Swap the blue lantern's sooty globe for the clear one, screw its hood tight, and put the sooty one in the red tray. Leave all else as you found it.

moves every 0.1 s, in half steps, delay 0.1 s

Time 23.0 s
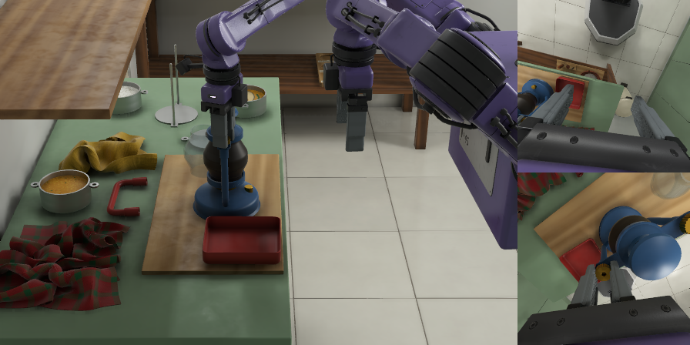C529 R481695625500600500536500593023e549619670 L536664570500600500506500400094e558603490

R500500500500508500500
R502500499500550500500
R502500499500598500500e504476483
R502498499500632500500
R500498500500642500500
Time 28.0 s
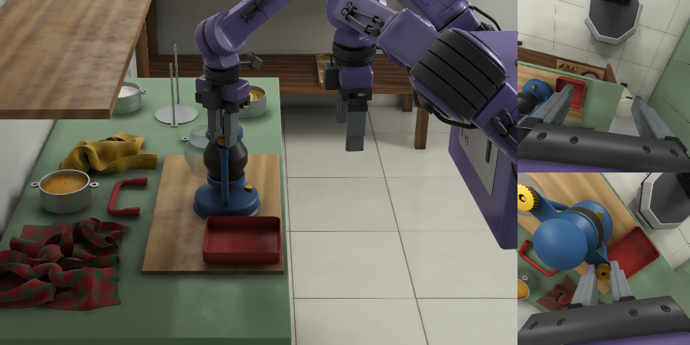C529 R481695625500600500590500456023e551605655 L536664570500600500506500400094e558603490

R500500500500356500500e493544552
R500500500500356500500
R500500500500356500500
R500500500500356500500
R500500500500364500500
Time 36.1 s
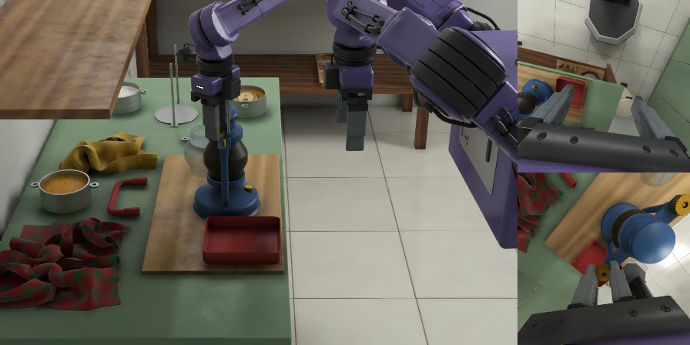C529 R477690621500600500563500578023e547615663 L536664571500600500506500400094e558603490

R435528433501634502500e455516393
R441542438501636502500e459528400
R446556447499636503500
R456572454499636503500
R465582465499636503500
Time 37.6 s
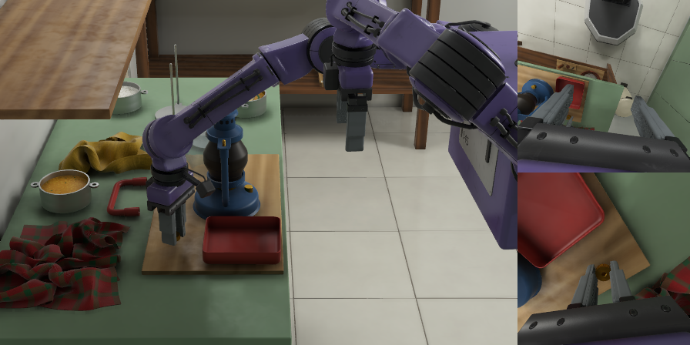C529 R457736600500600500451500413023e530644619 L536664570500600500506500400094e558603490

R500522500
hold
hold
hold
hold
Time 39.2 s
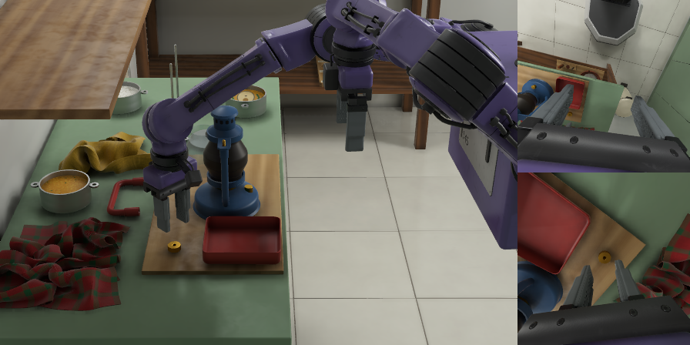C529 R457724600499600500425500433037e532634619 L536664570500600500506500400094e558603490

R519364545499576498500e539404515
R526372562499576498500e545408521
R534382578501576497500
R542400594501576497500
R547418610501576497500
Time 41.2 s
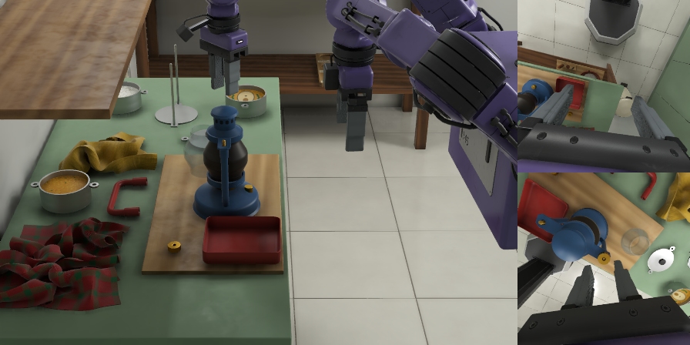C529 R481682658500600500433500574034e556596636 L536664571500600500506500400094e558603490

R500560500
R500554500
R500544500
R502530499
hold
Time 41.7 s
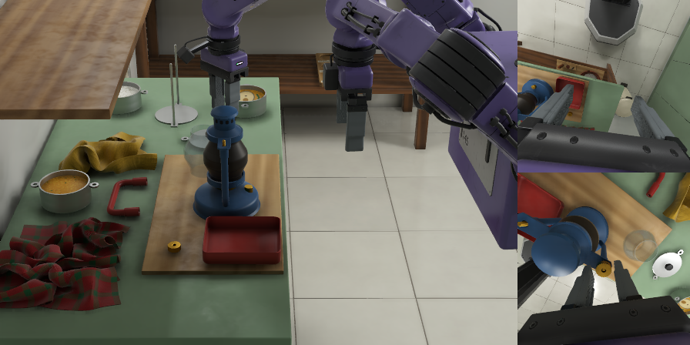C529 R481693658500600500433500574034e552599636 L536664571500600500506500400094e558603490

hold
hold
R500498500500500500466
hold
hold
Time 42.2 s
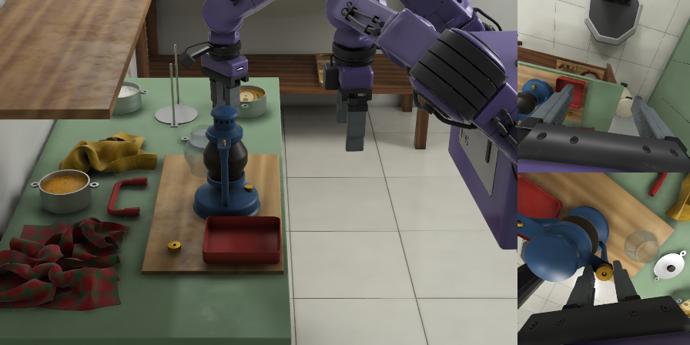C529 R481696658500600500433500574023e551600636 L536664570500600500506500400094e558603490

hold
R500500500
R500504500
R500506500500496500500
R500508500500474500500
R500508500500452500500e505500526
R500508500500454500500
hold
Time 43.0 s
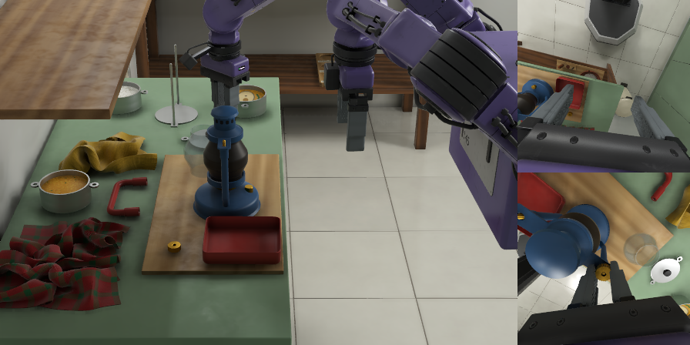C529 R481696658500600500424500565023e551600638 L536664570500600500506500400094e558603490

hold
hold
R500506500500452500500
R500506500500404500500
R500506500500370500500
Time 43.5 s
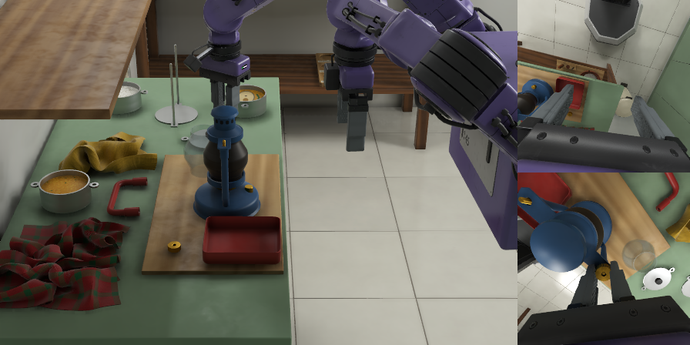C529 R481696658500600500414500551023e552599640 L536664570500600500506500400094e558603490

R500506500500362500500
R500506500499360498500e512510566
R499506498499360498500
R500504500499360498500
R500504500499360498500
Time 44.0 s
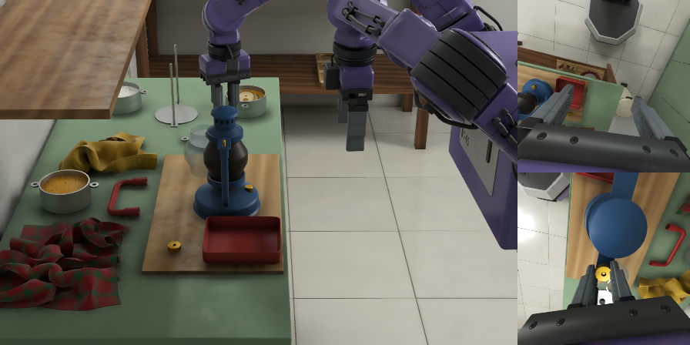C529 R481696658500600501412500452023e554600652 L536664570500600500506500400094e558603490

R500504500499360498500e510528567
R500504500499360498500
R500504500499360498500
R500504500499360498500
R500502500500362500500e507540555
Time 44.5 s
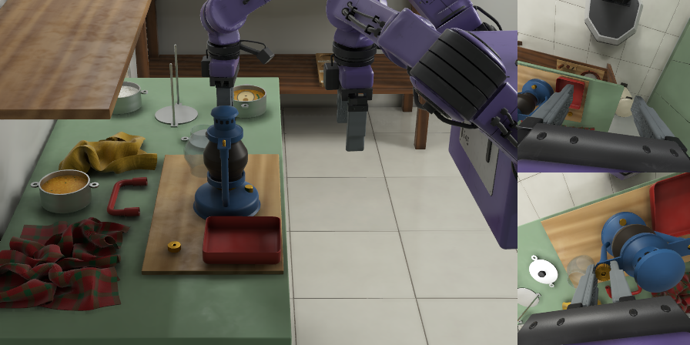C529 R481696658500600500500500400023e557606666 L536664571500600500506500400094e558603490

R500502500500362500500
R500502500500360500500
R500502500500360500500
R500502500500360500500e503544538
R500500500500360500500
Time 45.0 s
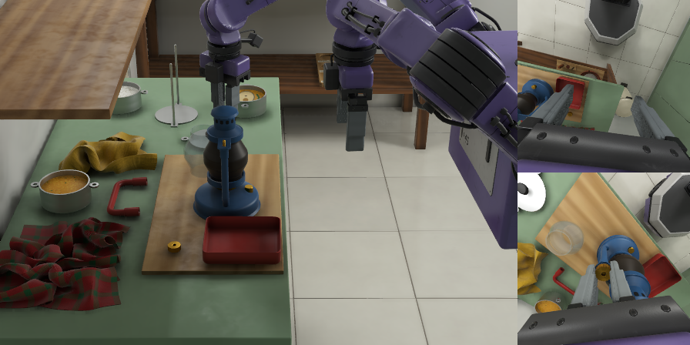C529 R481696658500600500588500452023e558614676 L536664571500600500506500400094e558603490

R500500500500362500500
R500500500499362498500
R500500500499362498500e501538523
R500500500500362500500
R500500500500362500500
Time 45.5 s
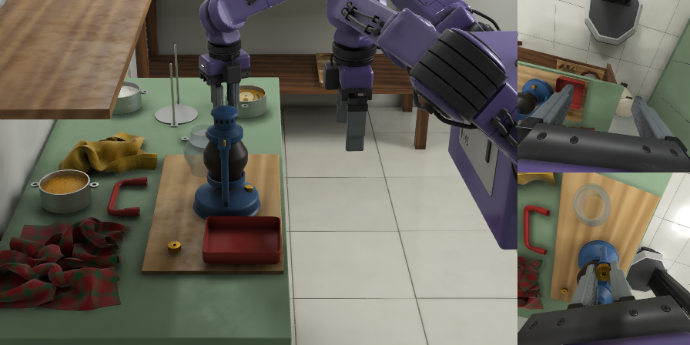C529 R481696658500600500584500555023e559622683 L536664571500600500506500400094e558603490

R500498500500370500500
R500498500500410500500
R500498500500454500500
hold
hold
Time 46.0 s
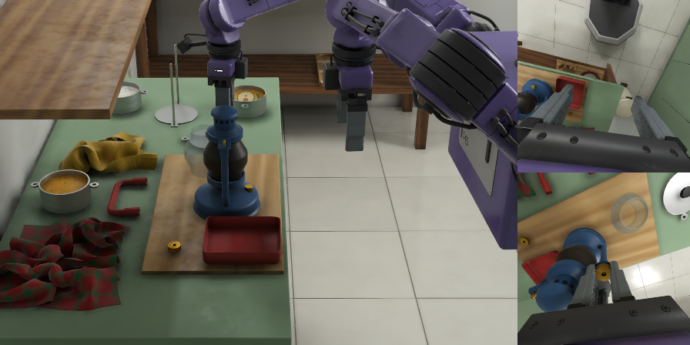C529 R481696658500600500517500599023e559627685 L536664571500600500506500400094e558603490

hold
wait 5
R500498500500500500510
hold
hold
hold
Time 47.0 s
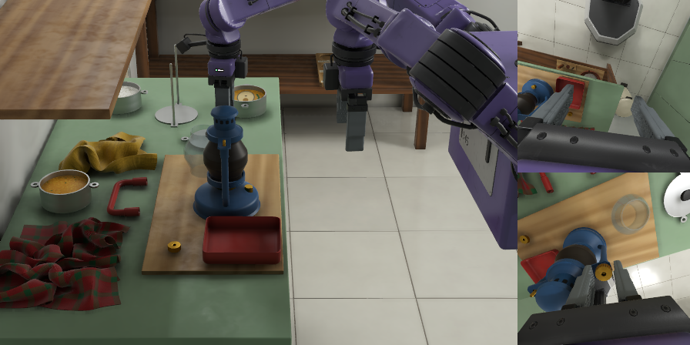C529 R481695658500600500516500599033e559627685 L536664571500600500506500400094e558603490

R500500500500528500500e500500500
R500500500500574500500
R500500500500616500500
R499498498500638500500
R501498497500644500500e498468482
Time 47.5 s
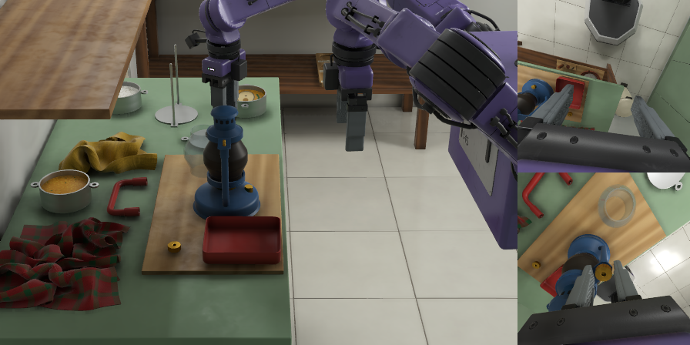C529 R481696658500600500550500586033e559626685 L536664571500600500506500400094e558603490

R500498500500646500500
R502500499500644500500
R500500500500644500500
R500500500500644500500e495462467
R500498500500646500500
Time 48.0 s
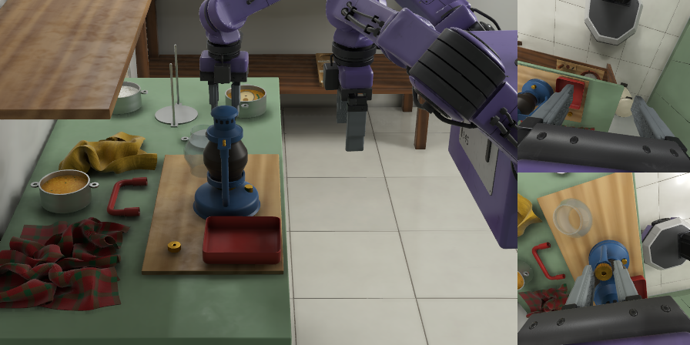C529 R481696658500600500598500482033e559617679 L536664571500600500506500400094e558603490

R500498500500644500500
R500498500500644500500e493462457
R500500500500644500500
R500500500499644498500
R500500500500644500500
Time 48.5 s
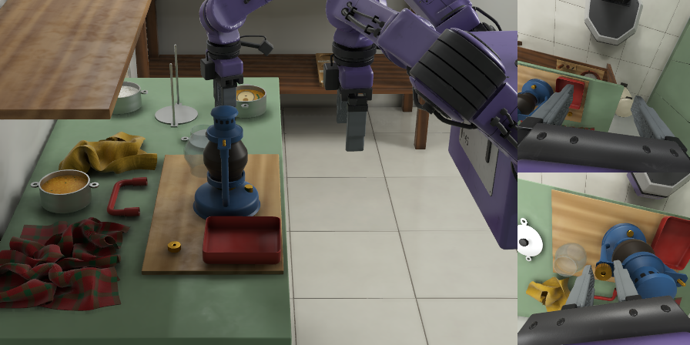C529 R481696658500600500526500403033e558609670 L536664571500600500506500400094e558603490

R500500500500644500500e490470444
R502500499500644500500
R502498499500644500500
R500498500500644500500
R500498500500644500500e490484440
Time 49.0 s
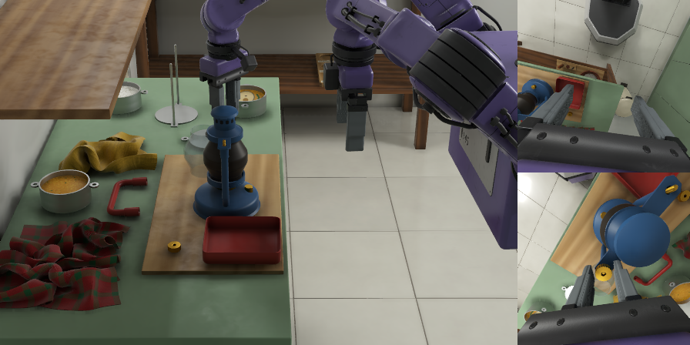C529 R481695658500600500424500435033e555602657 L536664571500600500506500400094e558603490

R500500500500644500500
R500500500500644500500
R500500500500618500500
R500500500500570500500
R500500500500528500467
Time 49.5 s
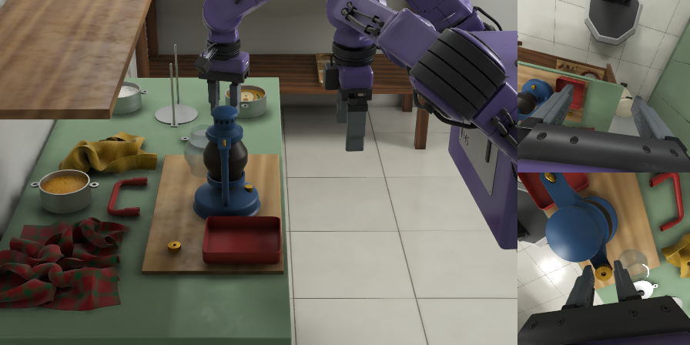C529 R481695658500600500404500526033e553599643 L536664571500600500506500400094e558603490

hold
hold
hold
R500500500500472500500
R500500500500424500500
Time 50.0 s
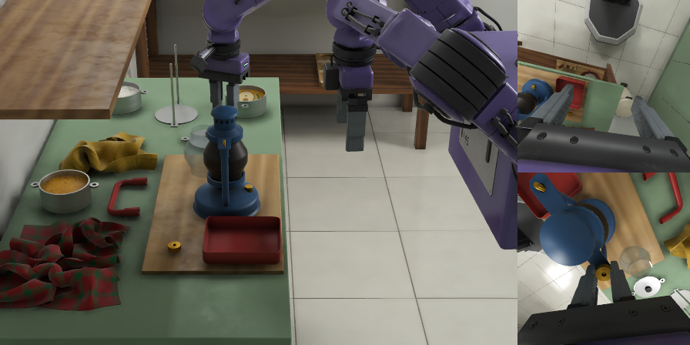C529 R481695658500600500407500538023e552599642 L536664570500600500506500400094e558603490

R500500500500382500500e513504556
R500500500500360500500
R500500500500356500500
R500500500498356501500
R500500500497356499500
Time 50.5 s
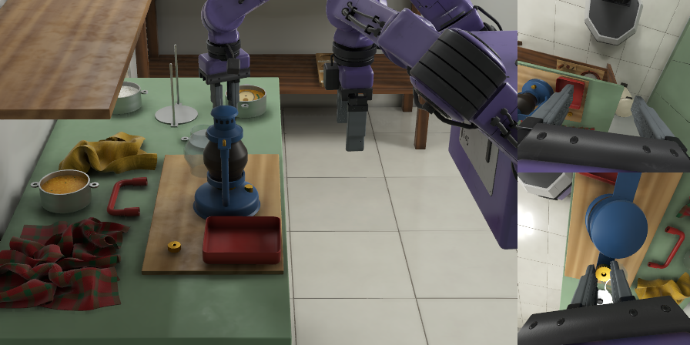C529 R481695658500600501414500448023e554600652 L536664571500600500506500400094e558603490

R500500500499356498500e511528569
R500500500499356498500
R500500500500356500500
R499500498500356500500
R499500498500356500500e507540555
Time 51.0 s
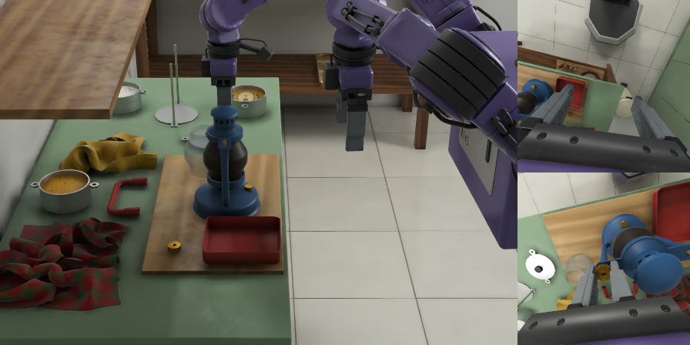C529 R481695658500600500509500400023e557606666 L536664571500600500506500400094e558603490

R501500497499356498500
R502500499499356498500
R501500497497356499500
R501500497497356499500e504544540
R501500497499356498500
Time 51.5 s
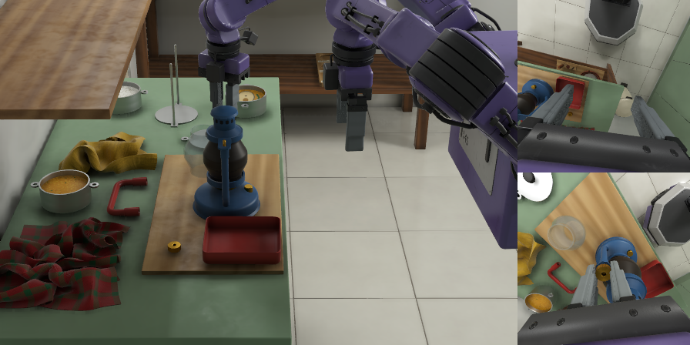C529 R481695658500600501594500465023e558614677 L536664571500600500506500400094e558603490

R502500499500356500500
R502500499500354500500
R502500499500354500500e501540523
R502500499500356500500
R502500499500356500500
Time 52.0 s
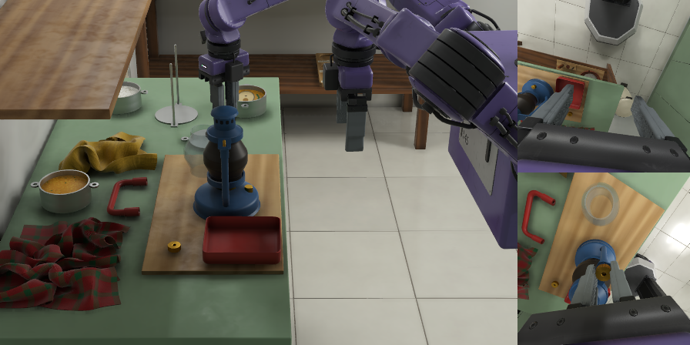C529 R481695658500600500572500569023e559623683 L536664570500600500506500400094e558603490

R502500499500382500500
R500500500500430500500
hold
R500500500500494500500
hold
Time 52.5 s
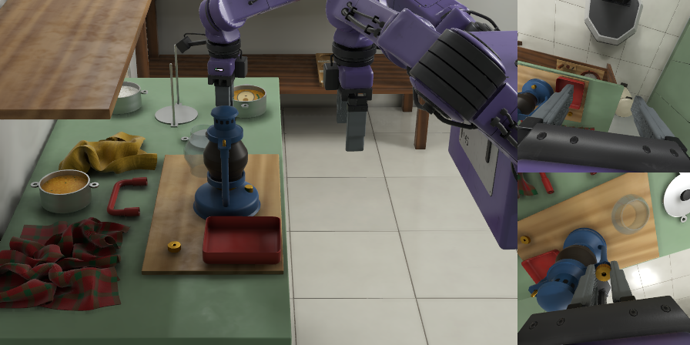C529 R481695658500600500516500599023e559628686 L536664570500600500506500400094e558603490

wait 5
R500502500
hold
hold
R500502500500500500510
R500502500500500500509
hold
hold
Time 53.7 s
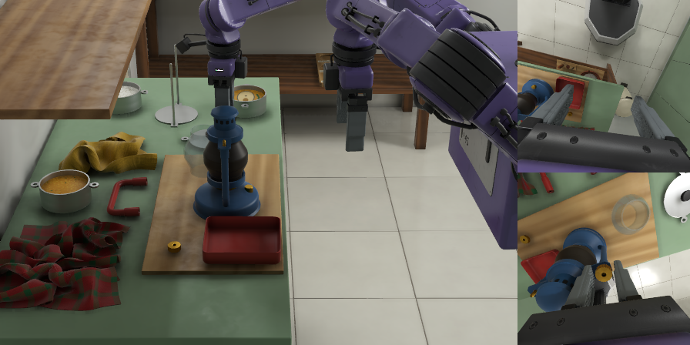C529 R481696658500600500516500599033e559628685 L536664571500600500506500400094e558603490

R500498500500528500500
R500498500500574500500e498490494
R500498500500618500500
R500500500500638500500
R500500500500644500500
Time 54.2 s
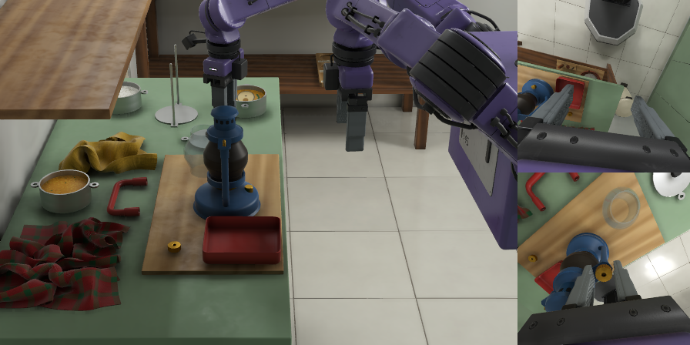C529 R481695658500600500550500586032e559626685 L536664571500600500506500400094e558603490

R502500499500644500500e499466479
R502500499500644500500
R502500499499644498500
R500500500500646500500e497462469
R500498500500646500500
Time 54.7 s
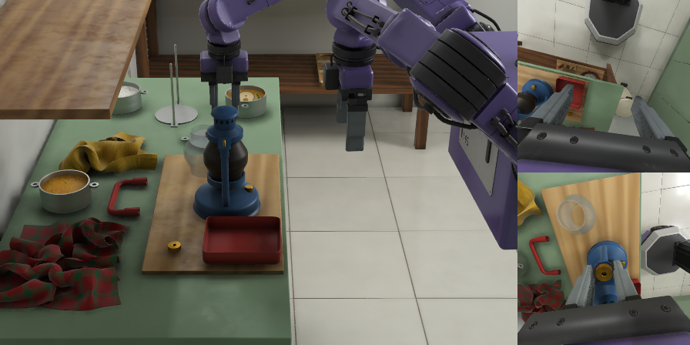C529 R481696658500600500600500493032e559618679 L536664571500600500506500400094e558603490

R500498500500644500500
R500498500500644500500e493460457
R500498500500644500500
R500500500500644500500
R500500500500644500500e491466446
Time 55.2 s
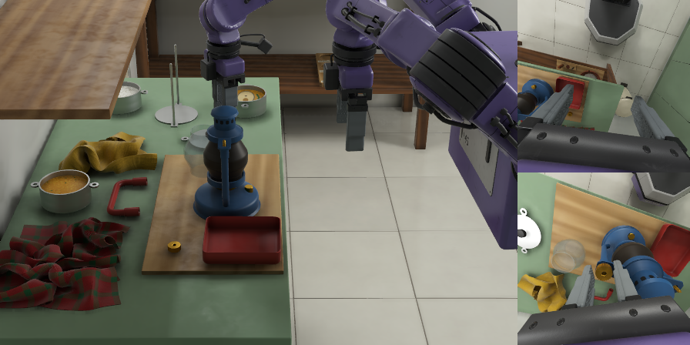C529 R481695658500600500536500407032e558609670 L536664571500600500506500400094e558603490

R500500500500644500500
R500500500500644500500
R500498500500644500500
R500498500500644500500e488480441
R500498500500644500500
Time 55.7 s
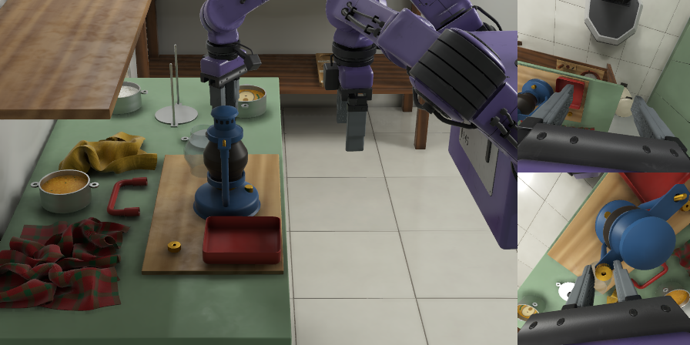C529 R481696658500600500441500420032e555602657 L536664571500600500506500400094e558603490

R500500500500644500500
R500500500500644500500
R500500500500618500500
R500500500500570500500
R500500500500526500467
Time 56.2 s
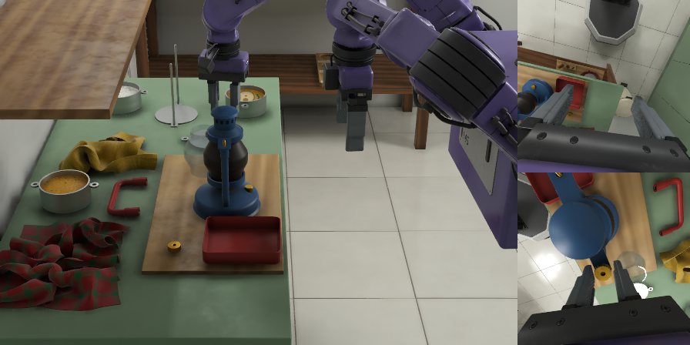C529 R481695658500600500404500526032e552599643 L536664570500600500506500400094e558603490

hold
hold
hold
R502500499500474500500
R502500499500426500500e510502537
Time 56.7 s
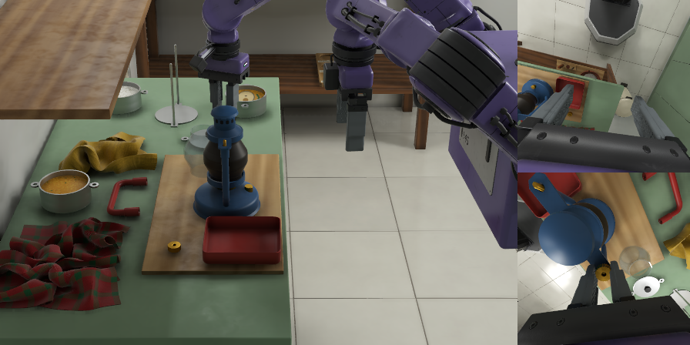C529 R481695658500600500407500537023e552599642 L536664571500600500506500400094e558603490

R502500499500382500500
R502500499500360500500
R502500499500356500500
R502500499499356498500e514518570
R502500499499356498500
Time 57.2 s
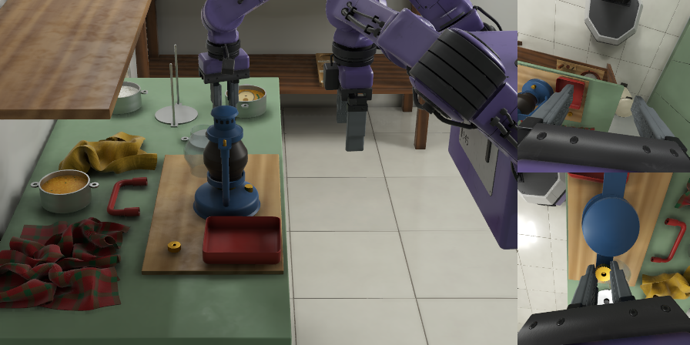C529 R481695658500600501409500458023e554600652 L536664571500600500506500400094e558603490

R500500500499356498500
R500500500499356498500
R500500500499356498500e510536563
R499500498500356500500
R499500498497356499500
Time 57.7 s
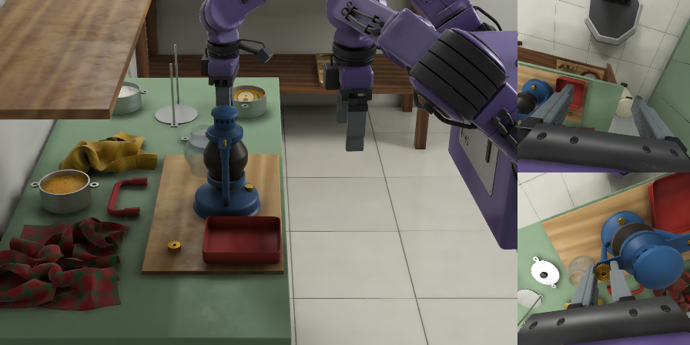C529 R481695658500600501498501400023e557606666 L536664570500600500506500400094e558603490

R502500499497356499500
R502500499497356499500e507544548
R501500497500356500500
R501500497500356500500
R501500497500356500500
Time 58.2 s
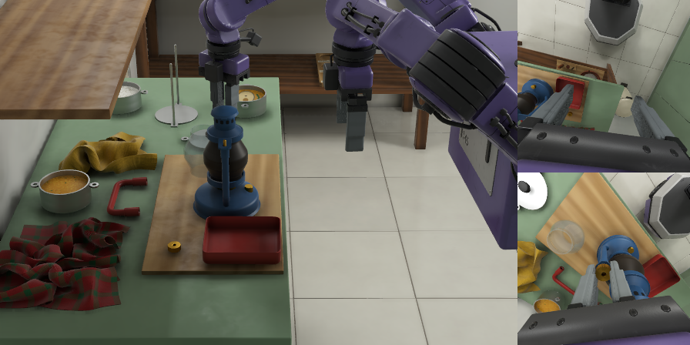C529 R481695658500600500589500455023e559615677 L536664571500600500506500400094e558603490

R501500497499356498500e503542531
R502500499499356498500
R500500500499356498500
R500500500500354500500
R500500500500354500500
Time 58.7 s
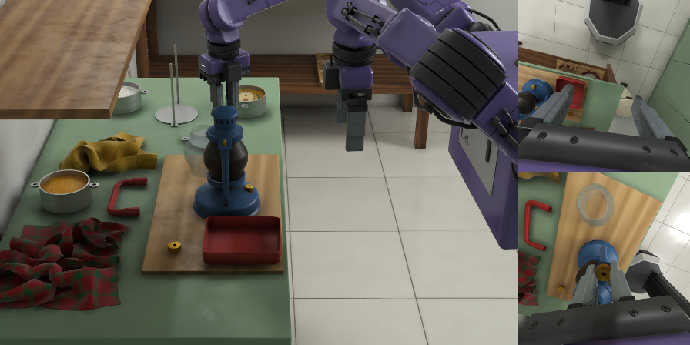C529 R481695658500600500580500560023e559623683 L536664571500600500506500400094e558603490

R500500500500382500500e500530514
R500500500500430500500
hold
hold
hold
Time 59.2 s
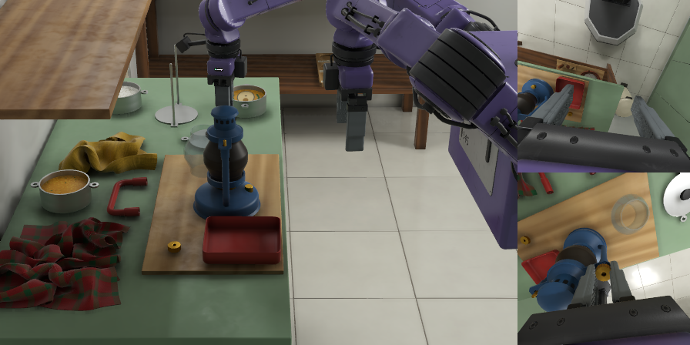C529 R481695658500600500517500599023e559629686 L536664570500600500506500400094e558603490

R502500499500500500510
hold
hold
hold
R500500500500508500500
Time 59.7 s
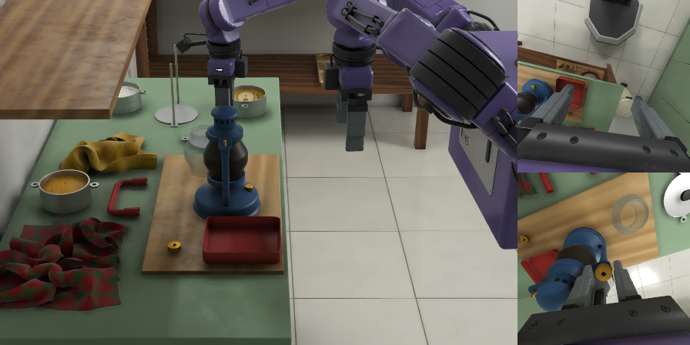C529 R481695658500600500516500599033e559629686 L536664571500600500506500400094e558603490

R500500500500550500500
R499500498500598500500
R499498498500632500500
R500498500500642500500e498468482
R500498500500644500500
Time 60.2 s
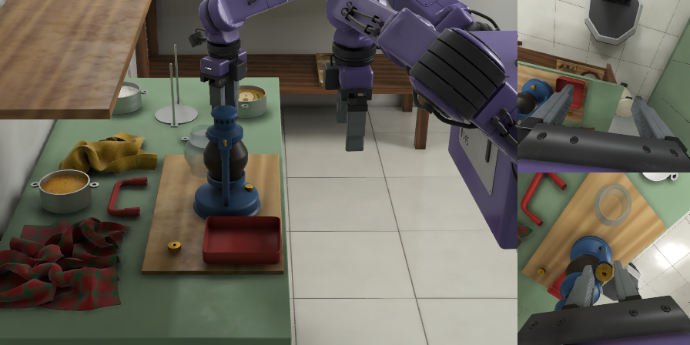C529 R481695658500600500568500573033e559625684 L536664571500600500506500400094e558603490

R501500502500644500500
R500500500500644500500e498464475
R502500499500644500500
R502498499500644500500
R500498500500644500500e495460463
